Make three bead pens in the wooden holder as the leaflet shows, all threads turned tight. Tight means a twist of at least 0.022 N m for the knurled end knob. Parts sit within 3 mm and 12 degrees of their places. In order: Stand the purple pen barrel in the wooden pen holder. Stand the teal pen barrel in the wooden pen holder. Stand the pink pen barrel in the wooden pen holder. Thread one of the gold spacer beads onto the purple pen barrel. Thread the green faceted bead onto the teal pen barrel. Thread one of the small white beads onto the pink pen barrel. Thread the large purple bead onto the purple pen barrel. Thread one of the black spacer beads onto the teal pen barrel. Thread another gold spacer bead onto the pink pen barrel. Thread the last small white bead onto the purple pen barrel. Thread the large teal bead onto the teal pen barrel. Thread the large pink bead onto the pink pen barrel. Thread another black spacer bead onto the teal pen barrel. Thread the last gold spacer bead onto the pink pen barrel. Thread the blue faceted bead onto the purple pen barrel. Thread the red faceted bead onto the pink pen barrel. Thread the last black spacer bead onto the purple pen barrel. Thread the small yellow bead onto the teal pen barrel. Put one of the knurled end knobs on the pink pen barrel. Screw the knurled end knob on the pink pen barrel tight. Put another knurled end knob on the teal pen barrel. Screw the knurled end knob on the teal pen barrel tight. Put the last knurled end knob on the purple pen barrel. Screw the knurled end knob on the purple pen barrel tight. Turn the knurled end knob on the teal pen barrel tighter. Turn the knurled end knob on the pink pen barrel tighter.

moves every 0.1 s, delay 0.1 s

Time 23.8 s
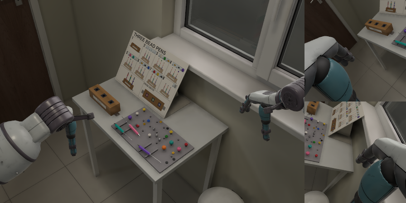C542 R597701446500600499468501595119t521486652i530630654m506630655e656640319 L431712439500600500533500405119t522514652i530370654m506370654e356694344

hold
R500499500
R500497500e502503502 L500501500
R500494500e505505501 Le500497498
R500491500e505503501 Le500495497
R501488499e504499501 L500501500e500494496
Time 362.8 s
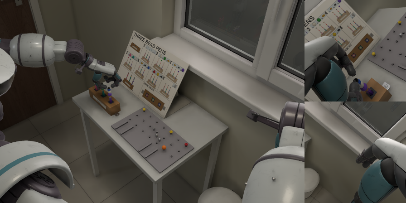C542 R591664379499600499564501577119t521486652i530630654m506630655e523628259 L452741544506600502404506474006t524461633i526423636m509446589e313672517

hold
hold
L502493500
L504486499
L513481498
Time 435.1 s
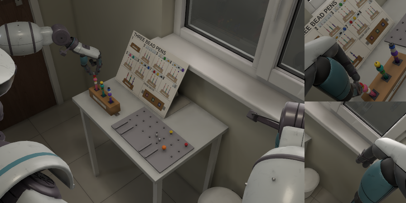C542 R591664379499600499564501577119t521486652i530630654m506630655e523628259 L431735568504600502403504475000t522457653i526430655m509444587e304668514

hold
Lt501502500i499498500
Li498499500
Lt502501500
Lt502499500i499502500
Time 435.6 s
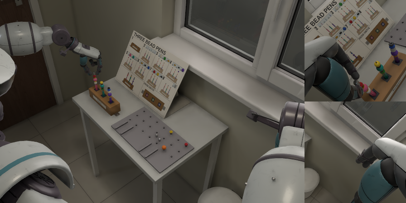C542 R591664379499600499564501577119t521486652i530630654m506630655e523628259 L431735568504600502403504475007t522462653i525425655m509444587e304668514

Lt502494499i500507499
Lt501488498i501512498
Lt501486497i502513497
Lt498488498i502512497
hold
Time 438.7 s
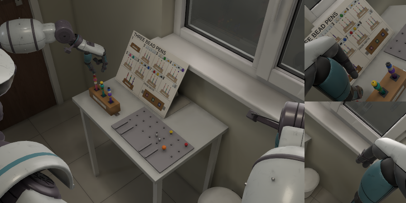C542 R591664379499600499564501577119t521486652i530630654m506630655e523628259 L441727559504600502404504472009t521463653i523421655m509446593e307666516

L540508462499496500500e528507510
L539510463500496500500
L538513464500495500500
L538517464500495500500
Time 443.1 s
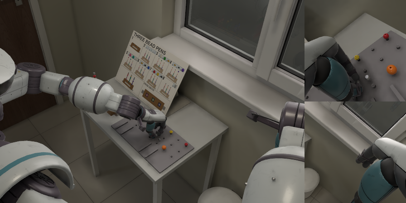C542 R591664379499600499564501577119t521486652i530630654m506630655e523628259 L510770495504600502418504443000t521457653i525429655m509446586e376703514

L500493500m500500496
L499486501
L496477504i501509498m500500496
L491472508e491483509
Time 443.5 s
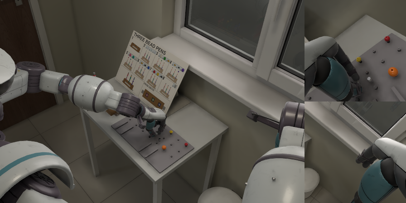C542 R591664379499600499564501577119t521486652i530630654m506630655e523628259 L509766495504600502418504443000t521457653i525429655m509446582e376702514

L480471518e478480512
L469475528m500498498e465480512
L462478534e457480511
L461477535500499500500e456479509
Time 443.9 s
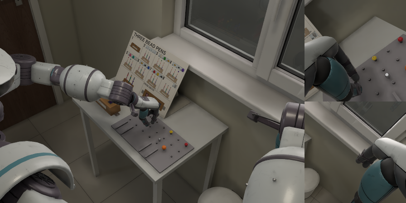C542 R591664379499600499564501577119t521486652i530630654m506630655e523628259 L500755504504600502418505443000t521457653i524429655m509445579e367695519

L461479534e457480507
L462478533e457480505
L462478534e458479503
L462478535e458480501
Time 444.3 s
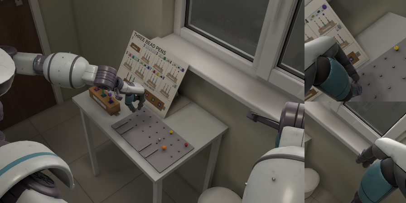C542 R591664379499600499564501577119t521486652i530630654m506630655e523628259 L485746517504600503418505443000t521457653i524429655m509444578e349687522

L462478534500499501500e460480500
L462478534e461480498
L462477534500499500500e461480496
L462478534e461481494
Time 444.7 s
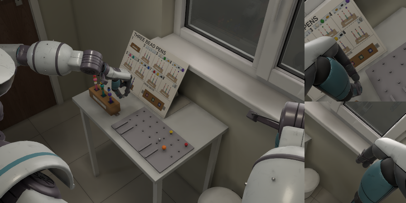C542 R591664379499600499564501577119t521486652i530630654m506630655e523628259 L469737532503600503419505442000t521457653i524429655m509444578e333679522

L461479534e463482493
L462479535e466482492
L461485535500499501500t502491498e467485491
L462491534e469488490
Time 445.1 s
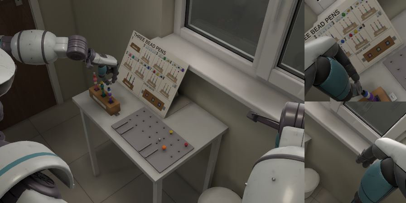C542 R591664379499600499564501577119t521486652i530630654m506630655e523628259 L455730544503600503419505442000t521457653i524429655m509444578e317671519

L468499528e476493491
L476502521500499500500e483495493
L487503510
hold
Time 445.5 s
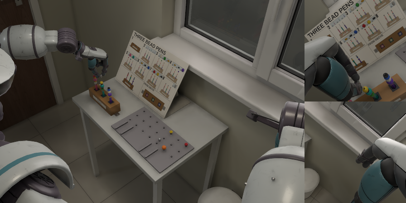C542 R591664379499600499564501577119t521486652i530630654m506630655e523628259 L441728556503600503420504441000t521457653i524429655m509444578e307667515

hold
hold
hold
L501502500
L501504499
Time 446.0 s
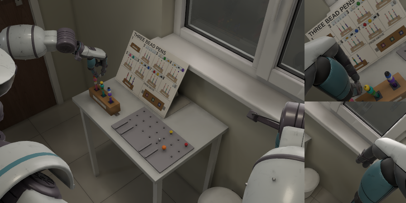C542 R591664379499600499564501577119t521486652i530630654m506630655e523628259 L441728556503600503420504440000t521457653i524429655m509444578e306667515

L501506499
L501506499
L502505498499500500500
L502505498
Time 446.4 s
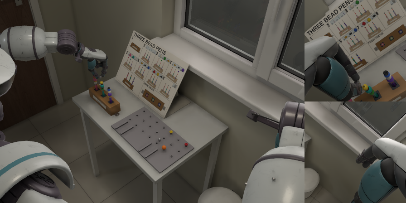C542 R591664379499600499564501577119t521486652i530630654m506630655e523628259 L441730556503600503420504440000t521457653i524429655m509444578e306668515

L501505499
L500505500
L500504500
L500504500
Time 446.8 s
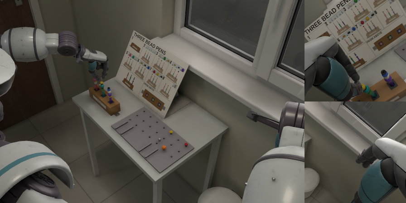C542 R591664379499600499564501577119t521486652i530630654m506630655e523628259 L442732555503600503420504440000t521457653i524429655m509444578e307669515

hold
L500502500
L500502500
hold
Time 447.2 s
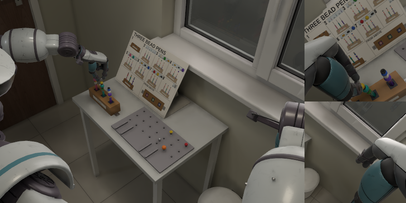C542 R591664379499600499564501577119t521486652i530630654m506630655e523628259 L442733555503600503420504440000t521457653i524429655m509444578e307669515

L500502500
hold
L500502500
L500500500
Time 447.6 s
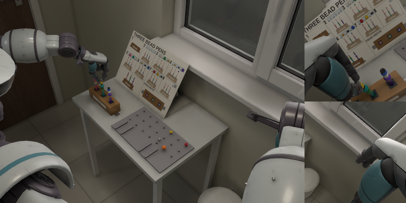C542 R591664379499600499564501577119t521486652i530630654m506630655e523628259 L442734555503600503420504440000t521457653i524429655m509444578e307669515

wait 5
Lt501493498i501506498m500500501
Lt500503500i501497500m500500502
Lt500505500i501495500m500500503
Li500496500m500500504
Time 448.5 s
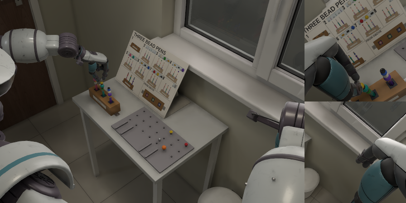C542 R591664379499600499564501577119t521486652i530630654m506630655e523628259 L442734555503600503420504440002t521458653i525427655m509444580e307669515

Li499498500
Lt501501500m500500503
Lt501499500i499501500
Lt501496499i500504499m500500502
Lt501490498i501510498
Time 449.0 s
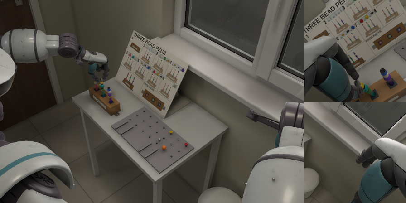C542 R591664379499600499564501577119t521486652i530630654m506630655e523628259 L442734555503600503420504440007t522461653i524425655m509444584e307669515

Lt502486498i502513498
Lt499488498i502512498m500500501
Li502512497
Lt498489497
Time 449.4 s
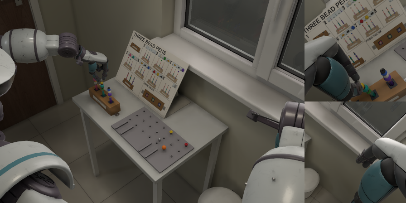C542 R591664379499600499564501577119t521486652i530630654m506630655e523628259 L442734555503600503420504440000t522457653i524429656m509444585e307669515

Lt498488497i503512496
Lt498487497i504512496m500500501
L500501500t499486497i505513496
Lt500486497
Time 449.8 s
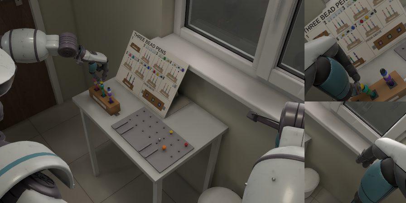C542 R591664379499600499564501577119t521486652i530630654m506630655e523628259 L442733555503600503420504440000t517456653i527430656m509444586e307669515

Lt502486498i502513497
hold
Lt498499501i502502500
Lt496502500i504499499
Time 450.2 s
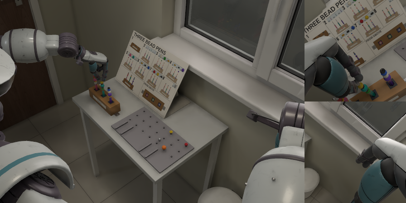C542 R591664379499600499564501577119t521486652i530630654m506630655e523628259 L442733555503600503420504440000t512450653i533434656m509444587e307669515

Lt496504500i505497499
Lt499505500i502495500
Lt505508500i496492500
Lt511508500i490492500
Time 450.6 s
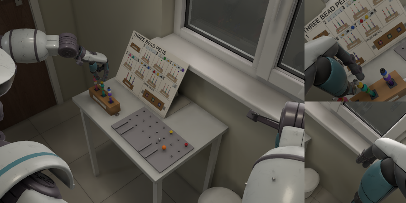C542 R591664379499600499564501577119t521486652i530630654m506630655e523628259 L442734555503600503420504440000t508453653i537433655m509444587e307669515

Lt513507500i488494500
Lt510502500i492499500
Lt505494499i497507499
Lt503488498i501513498
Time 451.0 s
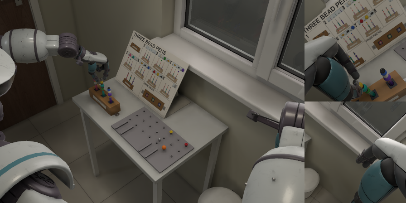C542 R591664379499600499564501577119t521486652i530630654m506630655e523628259 L442734555503600503420504440006t521461653i525425655m509444587e307669515

Lt501487497i501513497
Lt498489497
Li502511497
Lt498489497i503511497
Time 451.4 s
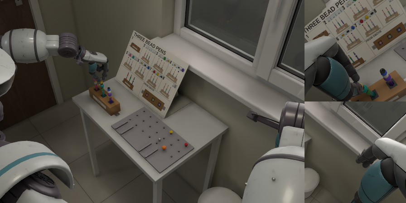C542 R591664379499600499564501577119t521486652i530630654m506630655e523628259 L442734555503600503420504440000t522456653i524430655m509444587e307669515

Lt498488498i504511497
Lt498487498i504511497
Lt499487498i503511497
Lt500488498i502509498
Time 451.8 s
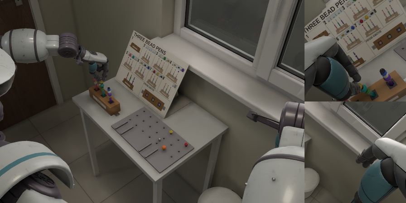C542 R591664379499600499564501577119t521486652i530630654m506630655e523628259 L442734555503600503420504440000t517453653i528434655m509444587e307669515

Li502505499
Li501504499
Lt493504500i505493502
Lt491505500i507492502
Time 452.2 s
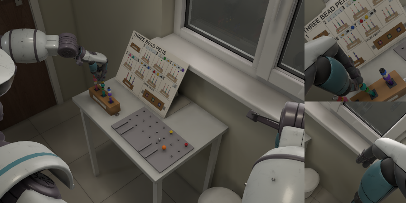C542 R591664379499600499564501577119t521486652i530630654m506630655e523628259 L442734555503600503420504440000t516447653i531441654m509444587e307669515

Lt493506500i505491501
Lt500508500i499492500
Lt508509500i492492500
Lt512508500i488493500
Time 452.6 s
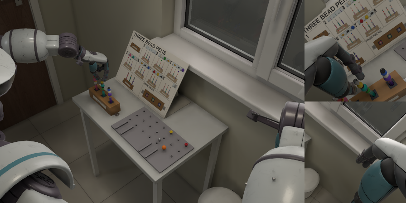C542 R591664379499600499564501577119t521486652i530630654m506630655e523628259 L442734555503600503420504440000t508452653i537433655m509444587e307669515

Lt511504500i490497500
Lt507497499i495503499
Lt504490498i500510498
Lt502486498i502513498
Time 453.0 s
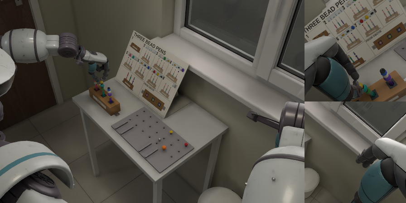C542 R591664379499600499564501577119t521486652i530630654m506630655e523628259 L442734555503600503420504440004t522460653i524426655m509444587e307669515

Lt499489498i502512498
Lt498490498
Lt498489497i502511496
Lt498489497i503511496
